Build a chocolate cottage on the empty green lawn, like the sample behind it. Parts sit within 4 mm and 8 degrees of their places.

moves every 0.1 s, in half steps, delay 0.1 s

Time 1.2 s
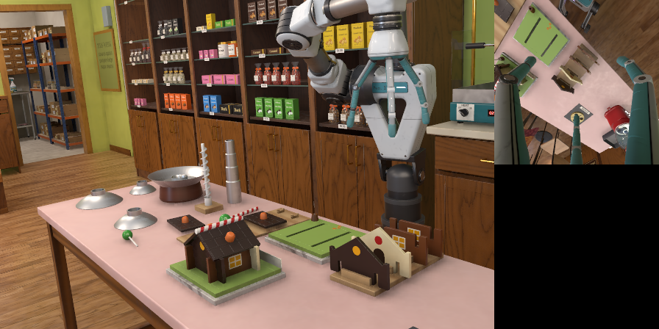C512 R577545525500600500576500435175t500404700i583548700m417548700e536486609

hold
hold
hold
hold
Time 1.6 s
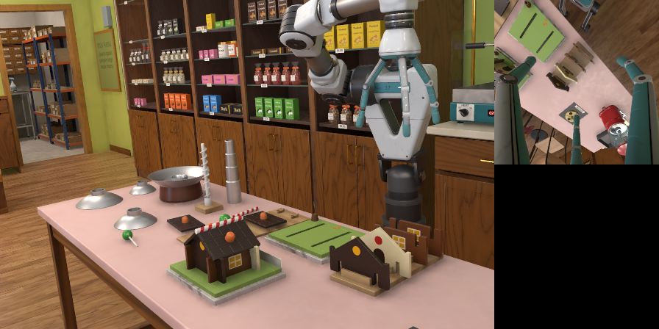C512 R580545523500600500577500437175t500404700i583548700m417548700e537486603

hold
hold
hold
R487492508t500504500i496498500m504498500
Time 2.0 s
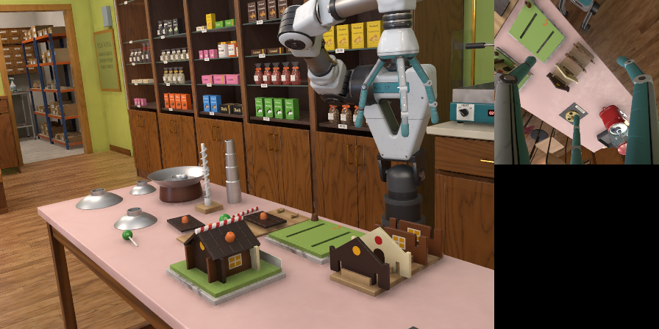C512 R580545523500600500577500437175t500404700i583548700m417548700e537486603

R467490517497498501500t500510500i491495500m508495500
R439502529496498501500t500512500i490494500m510494500
R414520540494496500500t500511500i491494500m510495500e410508553
R395536549492496500500t500511500i491495500m510495500e392514569
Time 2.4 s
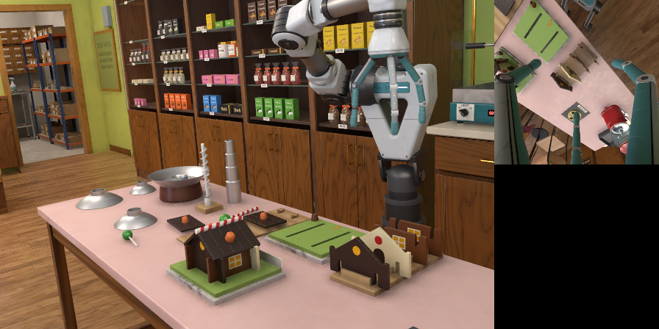C512 R573544526500600498578499437155t500416700i573542700m427542700e533486606

R385542554491496501500t500511500i490495500m509495500
R381544557491496501500t500511500i490495500m509494500
R381546557491496501500t500511500i491494500m509494500
R381546557492496500500t500511500i491494500m509494500e403538589
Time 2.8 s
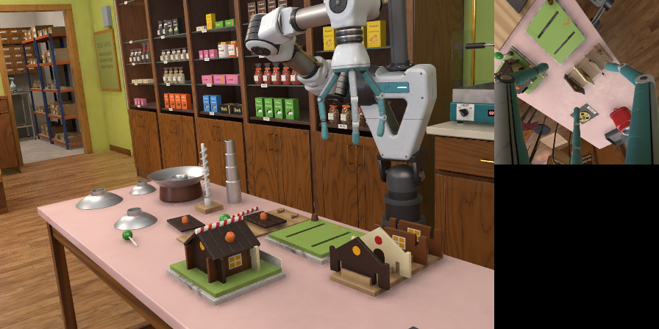C512 R554551534500600493579496439126t500431700i560535700m439535700e515489618

R381546557491496501500t500511500i490494500m510495500e410540591
R381546557491496501500t500511500i490495500m510495500e419542592
R382546555491496501500t500511500i490495500m510494500e426542594
R382546555491496501500t500512500i490494500m510494500
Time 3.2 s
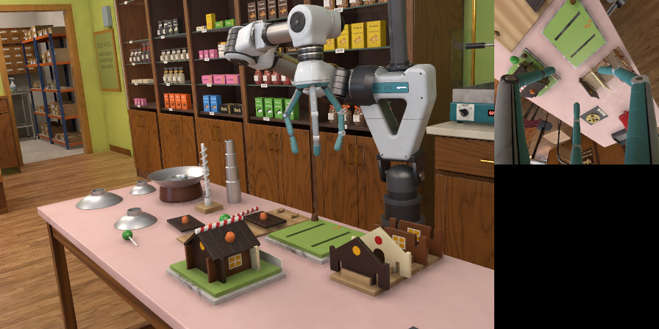C512 R534559542500599488581493441097t500446700i548528700m452528700e499495633

R380546555491496501500t500512500i490494500m510494500
R380544555491494501500t500512500i490494500m510494500
R380546556491494501500t500512500i489494500m511494500e452550598
R381546557491496501500t500512500i489494500m511494500e459550596
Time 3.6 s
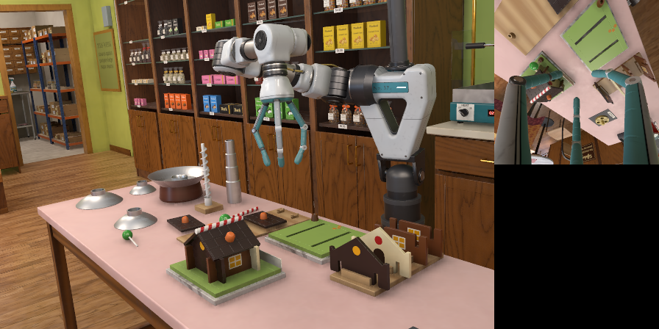C512 R514567551500598482582490444066t500462700i535520700m465520700e488503649

R381546557491496501500t500506500i490494500m511494500e466548594
R382546555491496501500t500506500i495497500m505497500e473548594
R380546555491496501500t500503499i498499499m502499499
R380546555491496501500t500508498i493496498m507496498
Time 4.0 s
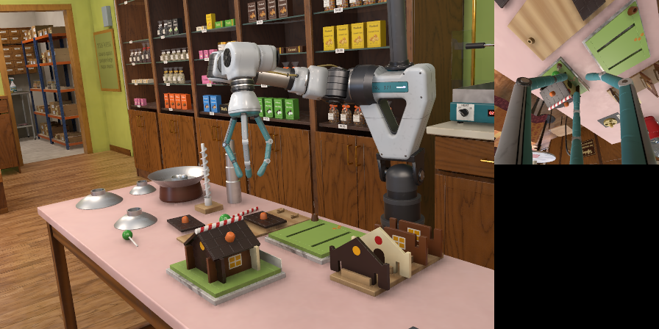C512 R493575560501597477584487447042t500473700i524514700m476514700e482510665

R380544556491496501500t500501500i499499500m501499500
R380544556491496501500i500500501e491544575
R380544556491496501500t500497501e495536568
R382546555491496501500e498534560
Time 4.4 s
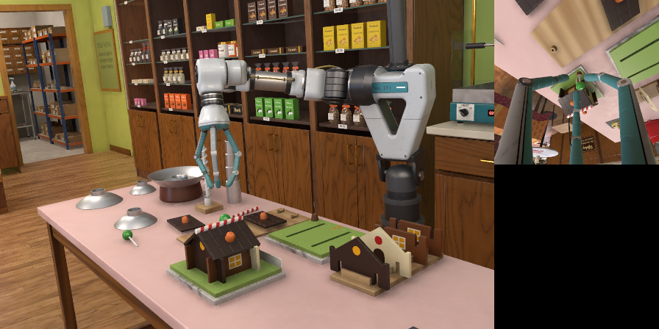C512 R473583569501596473585485450038t500475699i522513700m478513699e480518679

R380544555491496503500e500532554
R380546555491496503500e499532542
R380546556491496503500e501532538
R380544556491496501500e500526525
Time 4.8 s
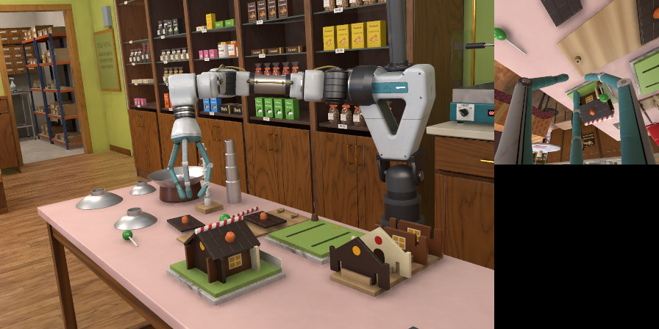C512 R453591577501595468586482453039t500474700i522513700m477513700e479523688

R381544557491496501500
R380544556491496501500
R380546555491496503500
R380546556491496503500
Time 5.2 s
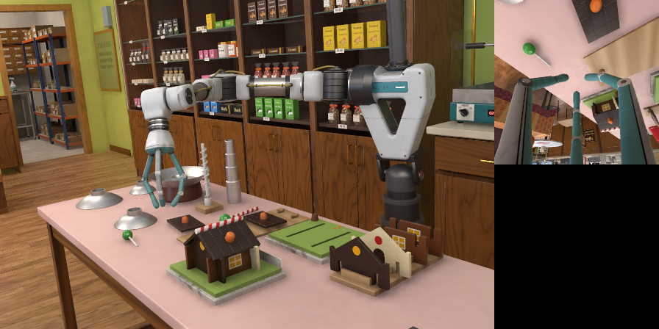C512 R433598586503593463588480456039t500474700i522513700m477513700e480527692

R382544555491496503500
R385542554491496501500e497524457
R395542549491496501500e494520439
R424544535e495524442
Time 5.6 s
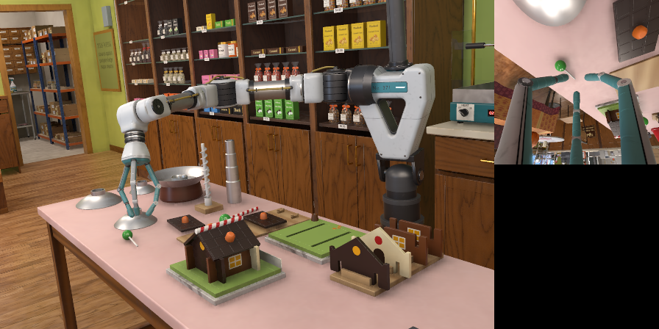C512 R413606595503591458589478460039t500474700i522513700m477513700e479532689

R456542520
R483530507
hold
hold
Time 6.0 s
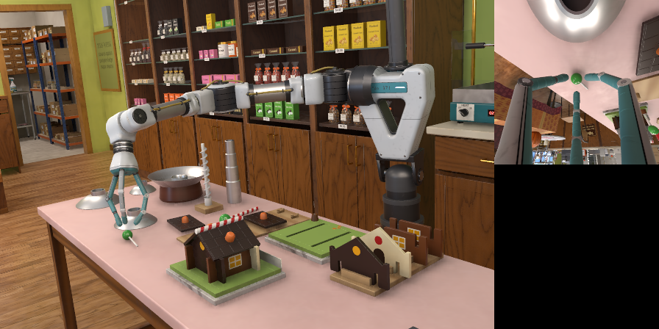C512 R404613598504590456589477461039t500474700i522513700m477513700e478535682

hold
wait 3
R506492500
R508492500
hold
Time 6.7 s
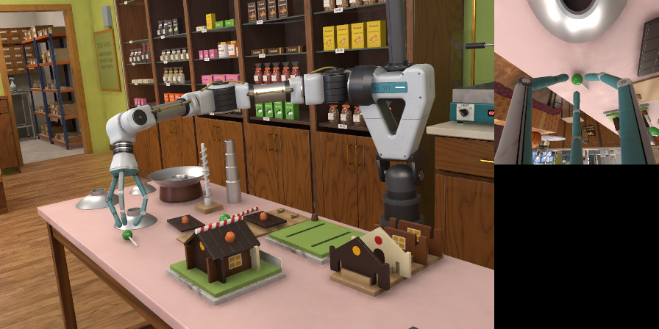C512 R404613598503590456589478461039t500474700i522513700m477513700e478535682

hold
hold
R504498499
R507512492
R507528483
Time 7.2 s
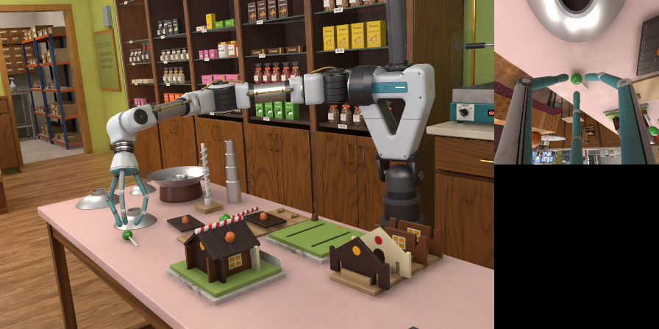C512 R404613598503590456589478461039t500474700i522513700m477513700e478535682

R508540475
R506540475
R505528483499502502500
hold
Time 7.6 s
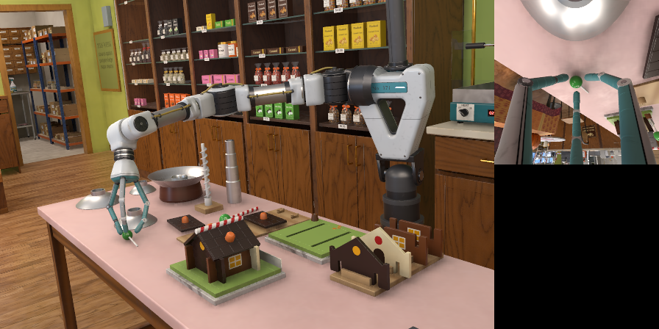C512 R405619594503590456589478461039t500474700i522513700m477513700e478538679

hold
hold
hold
Rt500503500i497498500m503499500
Rt500505500i495497500m504498500
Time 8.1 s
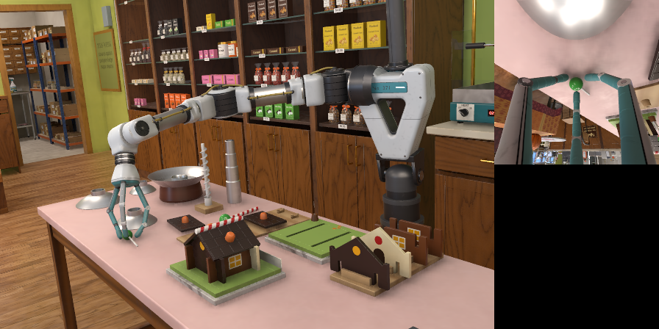C512 R405621593502590456589478460039t500474700i522513700m477513700e479539678

Rt500505500m504498500
Rt500505500i495497500m504497500
Rt500505500i495497500m504497500
Rt500501500i495497500m501500500
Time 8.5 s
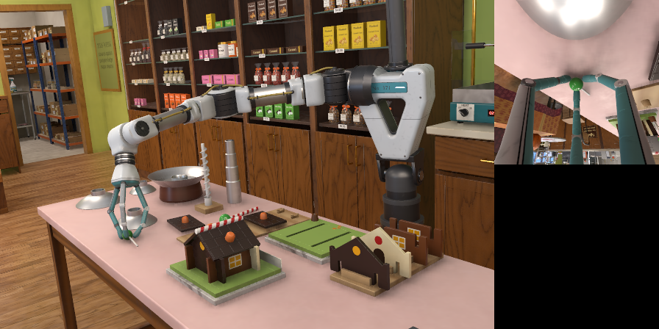C512 R405621593502590456589478460028t500480700i517510700m482511700e479539678

Rt500505498i494496497m507496497
Rt500510496i488493495m513492495
R506492500t500513496i485491494m516491494
R508472500
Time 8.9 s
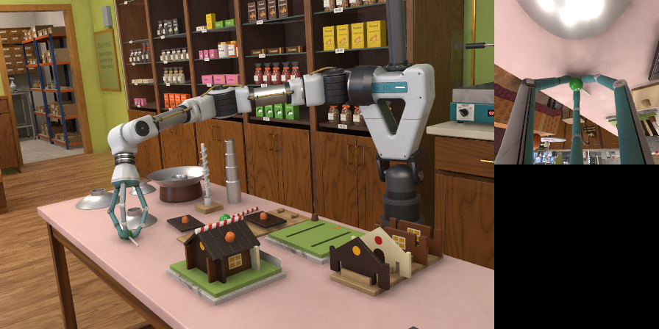C512 R405621593502590456589478460025t500481699i515509699m483510699e479539678

R517450499504500501500i485491494
R547436496511502506500m515490495e498466533
R584436493522504509500i484491494m515489494e503456551
R616446492529506513500t500512496e505456558
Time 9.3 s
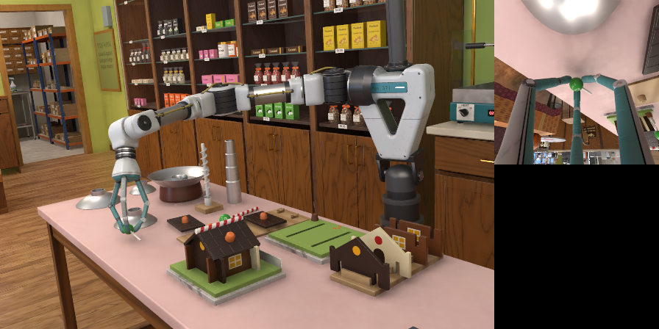C512 R407615593502591458589480460024t500482699i515509699m484510699e478536681

R635458490535506515500t500513496i483490494m516489494e506462542
R642468488537508516500
R645472485537508516500
R645472487537508516500
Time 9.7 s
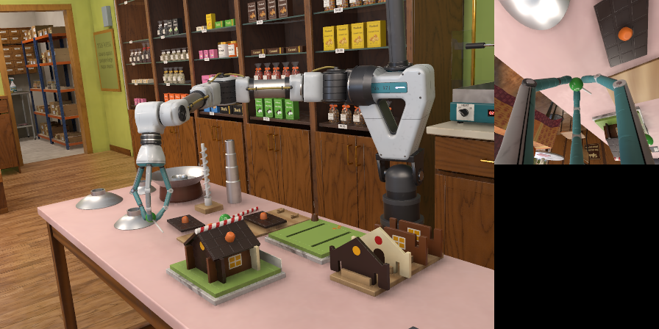C512 R426608592492597475589495454024t500482699i515509699m483510699e479529690

R645474487537508516500
R643474486538508518500e498472439
R643474486539508516500e500464418
R643474486539508516500
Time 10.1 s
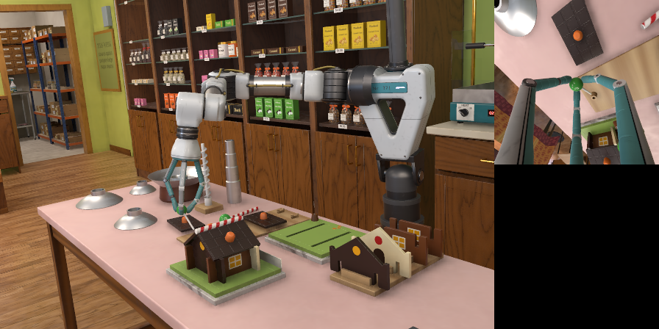C512 R449605592482598496586514451024t500482699i515509699m483510699e479525685

R645474487539508516500
R643476486539508516500
R643476486539508516500e524466371
R643478486537508516500
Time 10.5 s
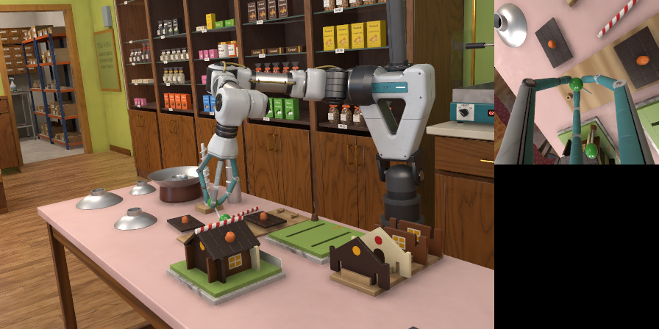C512 R471601591473595518582533452024t500482699i515509699m483510699e480519668

R642478488537508516500
R642478488537508516500
R642478488539508516500e605390340
R642478488539508516500e634374333
